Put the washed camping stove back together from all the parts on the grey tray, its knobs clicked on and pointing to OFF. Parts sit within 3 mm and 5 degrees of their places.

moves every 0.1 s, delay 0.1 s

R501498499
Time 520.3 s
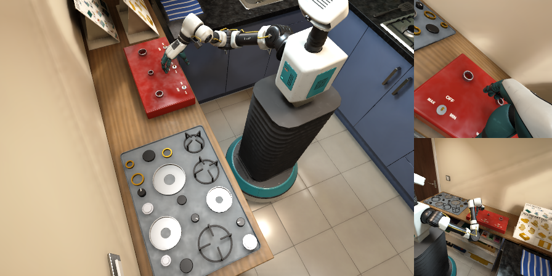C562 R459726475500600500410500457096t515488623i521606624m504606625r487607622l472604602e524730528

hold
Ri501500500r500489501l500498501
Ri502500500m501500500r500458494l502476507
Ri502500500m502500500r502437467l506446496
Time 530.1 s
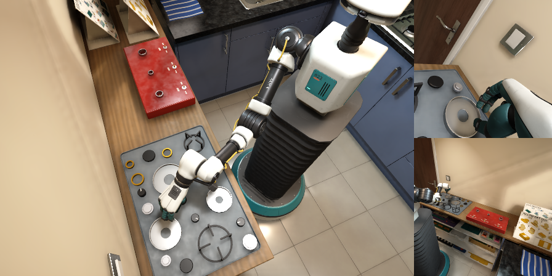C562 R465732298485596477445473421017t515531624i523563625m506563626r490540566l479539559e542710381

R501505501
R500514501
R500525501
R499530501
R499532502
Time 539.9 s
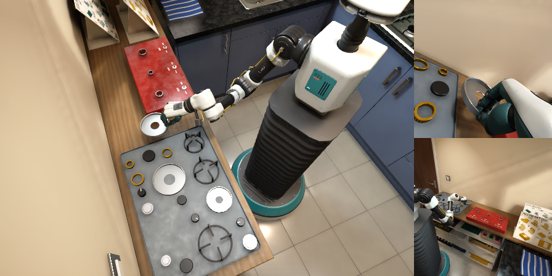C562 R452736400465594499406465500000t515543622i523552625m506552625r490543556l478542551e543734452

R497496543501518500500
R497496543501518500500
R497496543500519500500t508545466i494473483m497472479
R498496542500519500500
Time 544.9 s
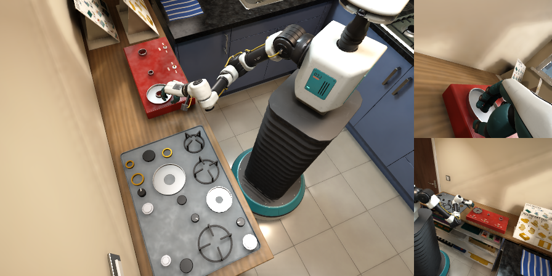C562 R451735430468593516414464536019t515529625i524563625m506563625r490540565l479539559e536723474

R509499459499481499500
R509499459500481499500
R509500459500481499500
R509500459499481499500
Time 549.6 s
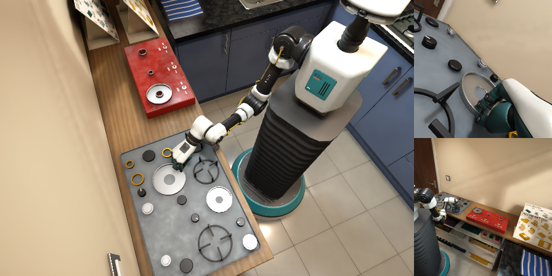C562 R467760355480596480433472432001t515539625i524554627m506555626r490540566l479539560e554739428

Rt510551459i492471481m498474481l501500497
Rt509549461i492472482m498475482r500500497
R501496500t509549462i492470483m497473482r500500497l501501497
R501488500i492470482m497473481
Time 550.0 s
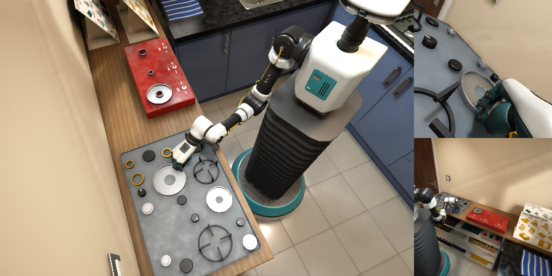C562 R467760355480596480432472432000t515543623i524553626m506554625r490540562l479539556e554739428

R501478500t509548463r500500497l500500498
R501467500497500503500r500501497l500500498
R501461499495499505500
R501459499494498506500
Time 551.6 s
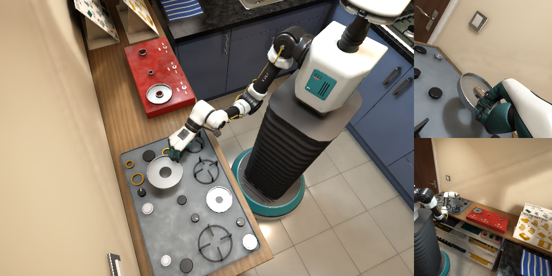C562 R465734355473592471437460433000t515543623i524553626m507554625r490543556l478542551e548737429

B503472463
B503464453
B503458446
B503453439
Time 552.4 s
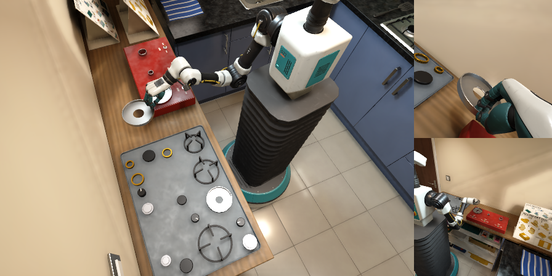C562 R430734430465592481419460456000t515543623i524553626m507554625r490543556l478542551e533737470

B503445428
Rt508548464m497472480 B503447430
B503451436
B502456442
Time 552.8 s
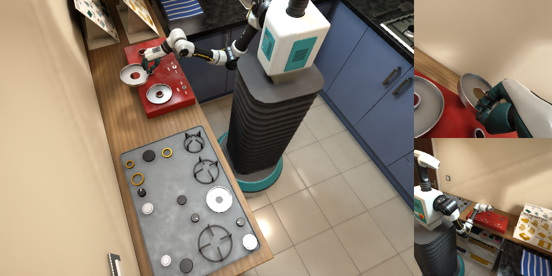C562 R422734484462592488412460474000t515542623i524553626m506554625r490543556l478542551e531737501

B502462449
B502468458
B502475468
B502483478
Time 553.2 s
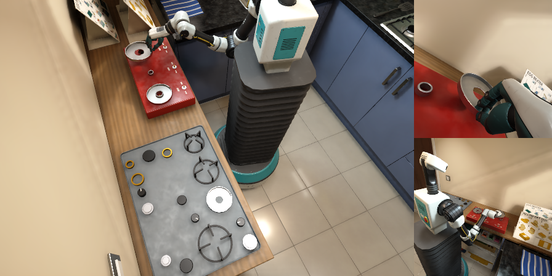C562 R423734520461592494409460487000t515542623i524553626m506554625r490543556l478542551e533737522

B501493489
hold
hold
hold
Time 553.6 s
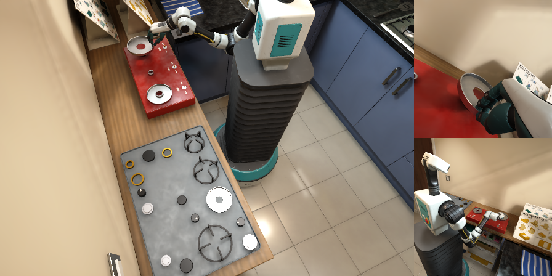C562 R424734526460592495409460490000t515542623i524553626m506554625r490543556l478542551e535737528

hold
hold
hold
hold
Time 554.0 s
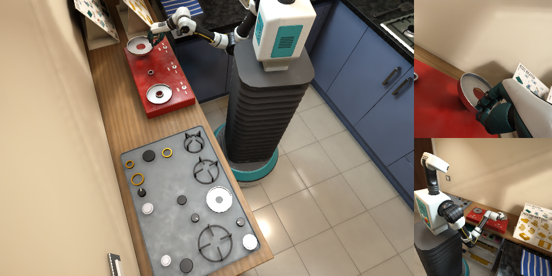C562 R424734527460592495409460490000t515543623i524553626m506554625r490543556l478542551e535737529

hold
R501503497500499500500
R500509498500498500500
R501508499
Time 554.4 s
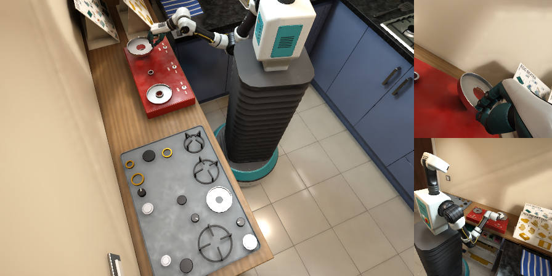C562 R424735526461592495409460489000t515543623i524553626m506554625r490543556l478542551e535737529

hold
R501498499500500501500
hold
hold
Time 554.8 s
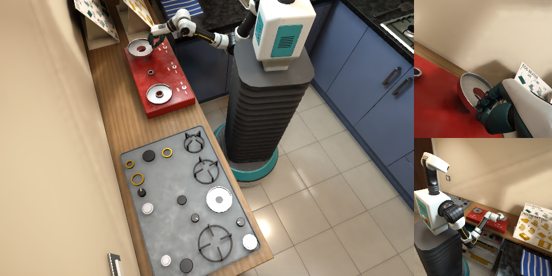C562 R424737526460592494409460488000t515542623i524553626m506554625r490543556l478542551e536737529

R500502500501500498500
R500506501502500496500
R500506501
R500505499501500499500t508547465i492471483m497472479
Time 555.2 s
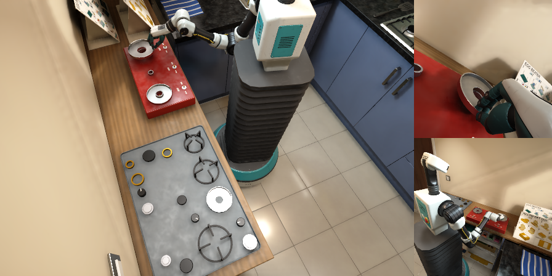C562 R424739527464593496408464488000t515543623i524553626m506554625r490543556l478542551e535737529

R501504499
R501504499
R501505499
R501505499
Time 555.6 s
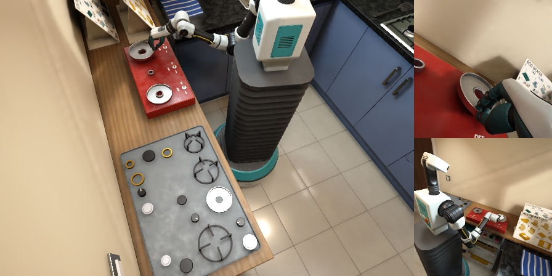C562 R423742527464593496407464487000t515542623i524553626m507554625r490543556l478542551e535737529

R501505499
R501504499
R501502499
hold
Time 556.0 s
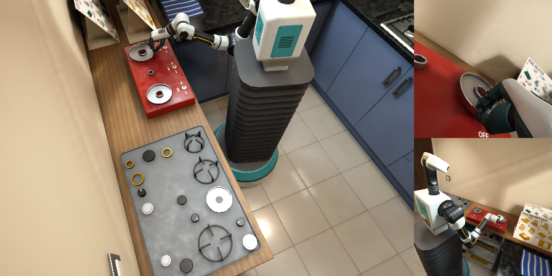C562 R424745527464593496407464487000t515542623i524553626m507554625r490543556l478542551e536738528

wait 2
R501498499500500500500t503527487i496484493m498484491
Rt500499500i500499500m500499500
Rt500498500i499502500m499502500
Rt499497499i500504499m499504499
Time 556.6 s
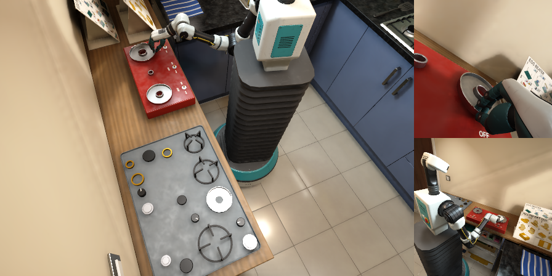C562 R424745527465593496407464488000t516541624i525554626m508554626r490543556l478542551e536738528

Rt499492499i500509499m500509499r500499502l500499501
Rt500491500i500509499m500509500r500497503l501498505
Rt500494501i499505500m500503501r500499505l500499504
Rt500495501r500499503l501498504
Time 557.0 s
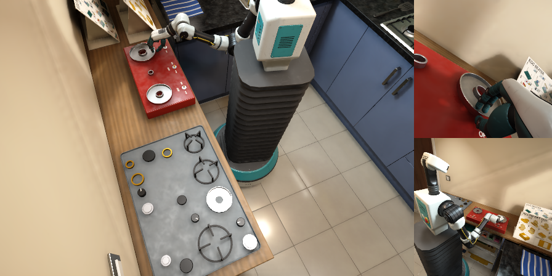C562 R424745527464593496407464487013t515534623i524562625m507563625r490542558l478540552e536738528

R501494499t500496502i500499500r500501504l501499504
R501485499500500499500r500500504l501500504
R500479499500498496500i500499500
R501478499501496491500t500501500r500500502l500500502
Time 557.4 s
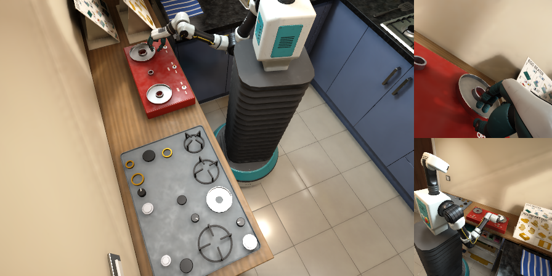C562 R424742527465594496407465488017t515530625i524562625m507562626r490541563l479539558e535737529

R501483498502494488500t500490499i500512500m500512499
R501490498502494486500t500478499i500524500m500524499r500499501
R501496498503494486500t500479500i500522500m500522500r500499501
R502498498503494487500t500486500
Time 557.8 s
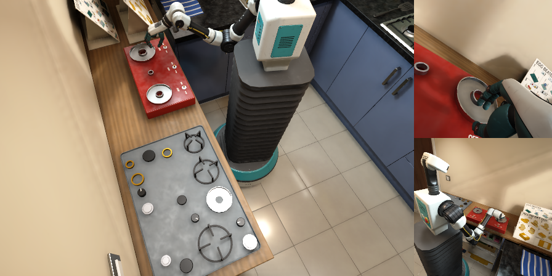C562 R424736527480598496404480480038t515520624i524574626m507574625r490541565l479539560e525733530

R502500498502495489500
R501500498502496491500
R501499498502497494500
hold
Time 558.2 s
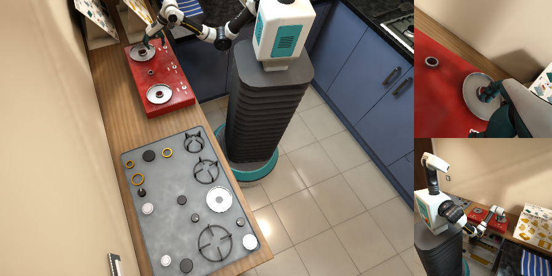C562 R425737527497600499404497472065t515507624i524586625m507586625r490540566l479539560e517729530

R502499499500500499500
hold
hold
B500501502
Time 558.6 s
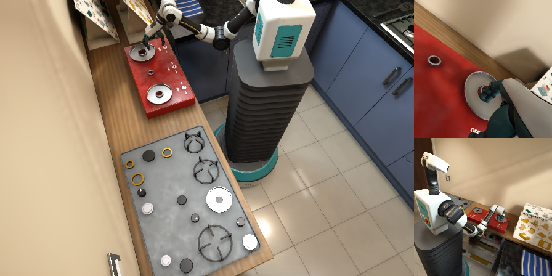C562 R426737526500600500404500471065t515506624i524586625m507586625r490540566l479539560e516728529

B500503507
B500507515
B500510523
B500514531
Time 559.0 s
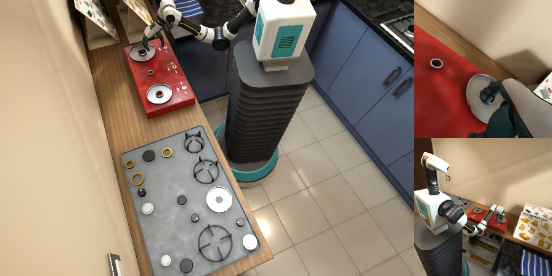C562 R425737523500600499405500469065t515506624i524586625m507586625r490540566l479539560e515728526

B500518539
R501498499 B500521546
B499523551
B499526558
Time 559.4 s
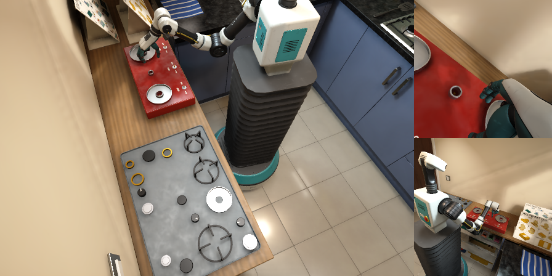C562 R421737499500600500409500459065t515506624i524586625m507586625r490540566l479539560e510728513

B499529564
B499531569
B499533573
B498535577
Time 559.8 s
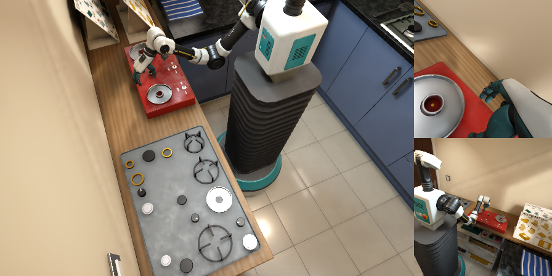C562 R421737459500600500418500443065t515506624i524586625m507586625r490540566l479539560e506728490

B498536580
B498537582
B498538583
B498538584
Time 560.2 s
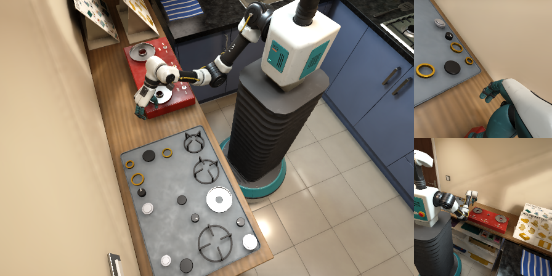C562 R431737409500600500434500425065t515506624i524586625m507586625r490540566l479539560e507728459

B498538585
B498538584
B498537582
B498536580
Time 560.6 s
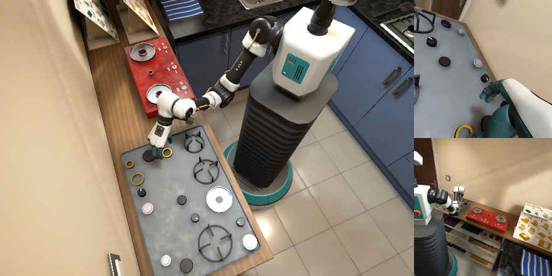C562 R455737361500600500455500411065t515506624i524586625m507586625r490540566l479539560e515728429

B498534576
B498533573
B499531569
B499528563
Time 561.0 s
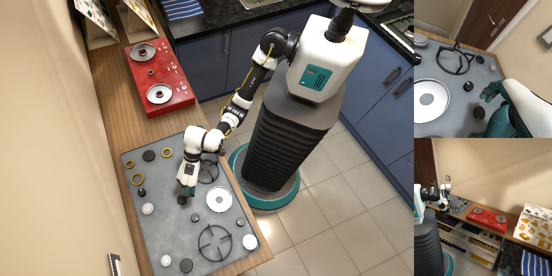C562 R487737323500600500476500403065t515506624i524586625m507586625r490540566l479539560e530728403

B499526557
B499523550
B500520544
B500517537
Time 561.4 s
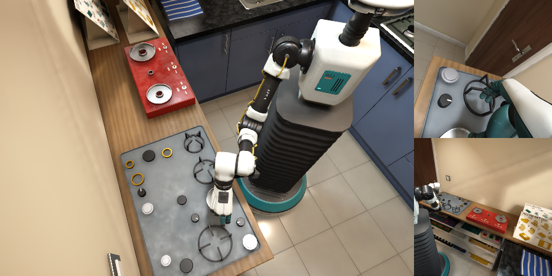C562 R516737300500600500494500400065t515506624i524586625m507586625r490540566l479539560e544728386

B500513530
B500510522
B500506514
hold
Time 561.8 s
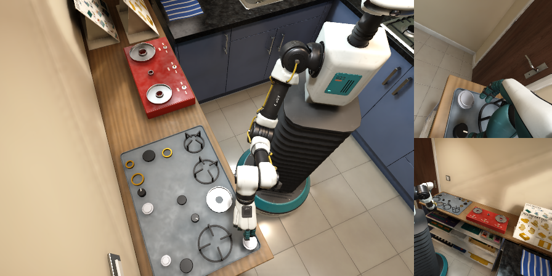C562 R533737290500600500503500400065t515506624i524586625m507586625r490540566l479539560e553728378

hold
hold
hold
hold
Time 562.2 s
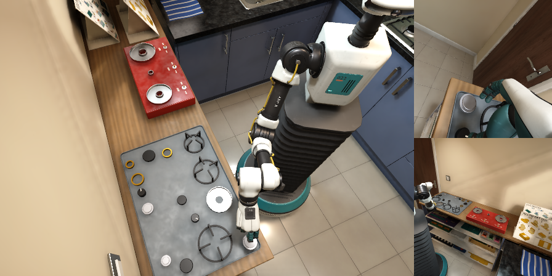C562 R534737289501600500504500400065t515506624i524586625m507586625r490540566l479539560e554728378

R504502495500497500500
R504508489500494500500
R505515481500491500500
R505520476500488500500
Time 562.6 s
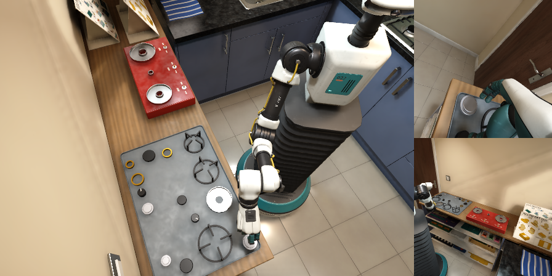C562 R535739287501600500508500400065t515506624i524586625m507586625r490540566l479539560e555727376

R505522478500488500500
R505521482499491500500
R505516489499494500500
R503511496
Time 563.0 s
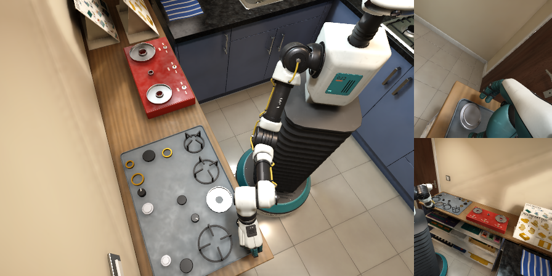C562 R537748277501600501524500403065t515506624i524586625m507587625r490540566l479539560e556723370

R501505500
R501501501
hold
hold
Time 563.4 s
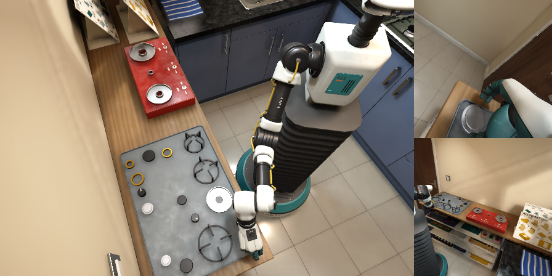C562 R537752276501600500526500403065t515506624i524586625m507586625r490540566l479539560e556723370

R500504501500500501500
R499510502
R499512502
R500510501
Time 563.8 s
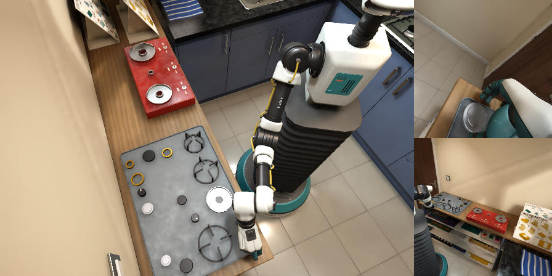C562 R537755276500600500526500403065t515506624i524586625m507586625r490540566l479539560e557724370

R501509501
R502507501
hold
R501499501
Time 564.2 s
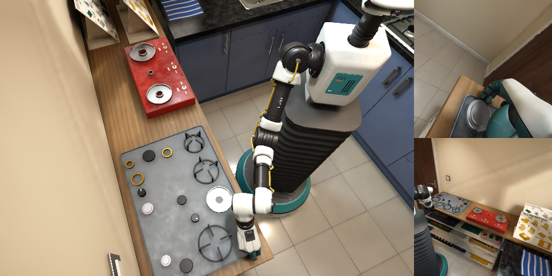C562 R537759276500600500526500403065t515506624i524586625m507586625r490540566l479539560e557724371

Rt500506500i500495500m500495500
hold
Ri500495500m500495500
Rt500504500i500495500m500495500
Rt500504500i500495500m500495500
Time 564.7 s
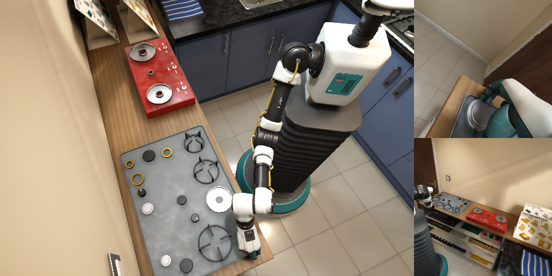C562 R537759276500600500526500403055t515511624i524581625m507582625r490540566l479539560e557724371

Rt500499500i499500500m500495500
Rt500503500i500499500m500499500
Rt501510499i500496500m499497499r500500499l500501498
Rt501518498i500492499m499494498r500500497l501500497
Rt501518498i499491499m500492498l501500497
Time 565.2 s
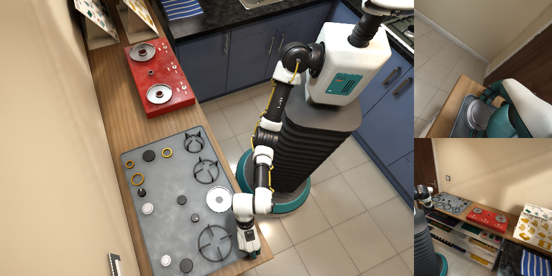C562 R537759276500600500526500403052t515512624i524580625m506578626r490540565l479539559e557724371

Rt501519498i499490499m500491498r500500497l501501497
Rt501518497i499490499r500500497l501500497
Rm500491498l500500498
Rr500500497l500500498
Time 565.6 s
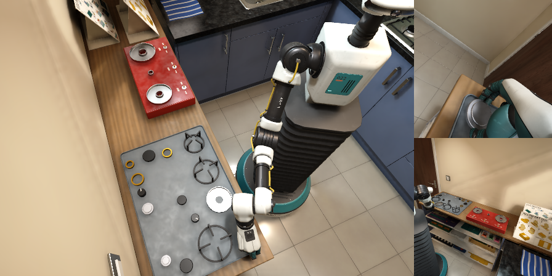C562 R537759276500600500526500403050t515514624i524579625m506578625r490540561l479540555e557724371

hold
R501497501r500501497l500501498
R501489501500499500500
R501479501500498500500
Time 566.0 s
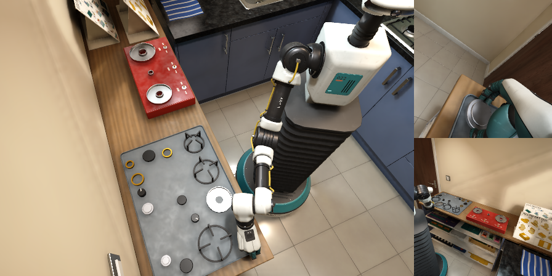C562 R537759276500600500526500403050t515514624i524579625m506578625r490541558l479540553e557724371

R501466501500494500500r499501499l500501499
R501459501500490500500
R501456501499488500500
R501461502500488500500r500501499l500501499
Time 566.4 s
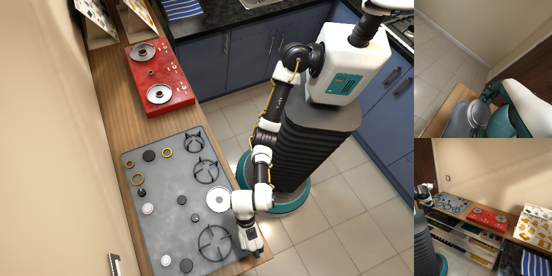C562 R537745276500600500536500407050t515514624i524579625m506578625r490542557l478541552e554721369

R501468502500489500500
R501475501500492500500
R501485501500495500500
hold
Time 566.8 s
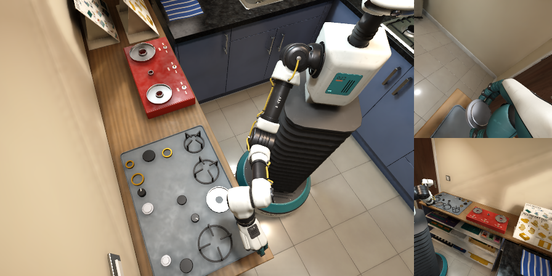C562 R536733276500600500549500413050t515514624i524579625m506578625r490542556l478542551e550716364

R501498501
hold
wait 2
B500499499
B499496495
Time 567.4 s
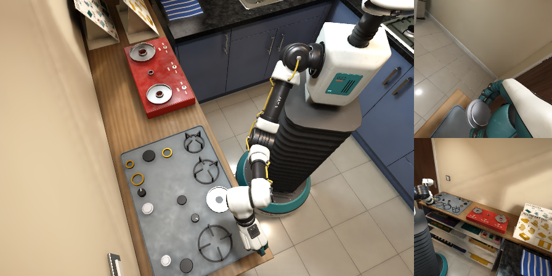C562 R536733277500600500550500413050t515514624i524579625m506578625r490542556l478542551e550715364

B497492489
B495488483
B493484478
B492480472
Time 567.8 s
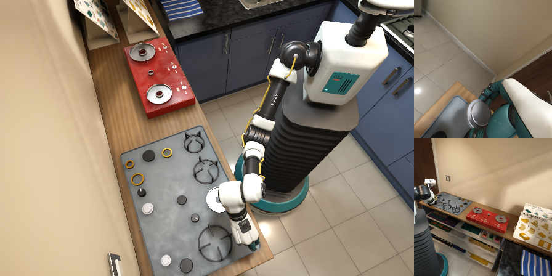C562 R528733282500600500546500411050t515514624i524579625m506578625r490542556l478542551e545715368

B491476467
B489473462
B487470458
B486467453
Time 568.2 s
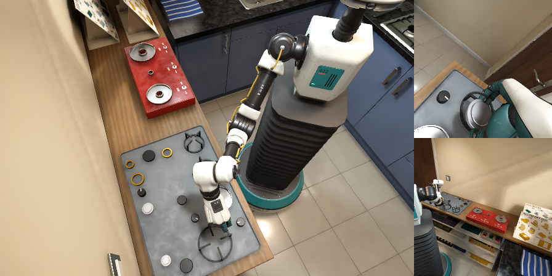C562 R505733298500600500537500407050t515514624i524579625m506578625r490542556l478542551e532715381

B485464450
B484461446
B482459442
B481458440
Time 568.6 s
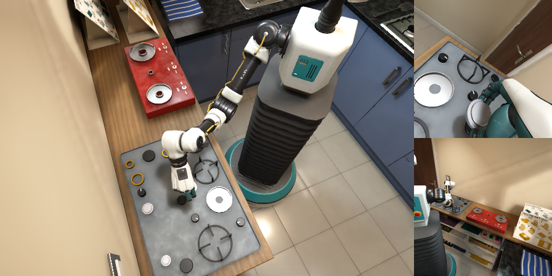C562 R474733327500600500522500402050t515514624i524579625m506578625r490542556l478542551e514715403

B481457439
Rt502518497i498489498r500501500 B481455436
B480454435
B480454435
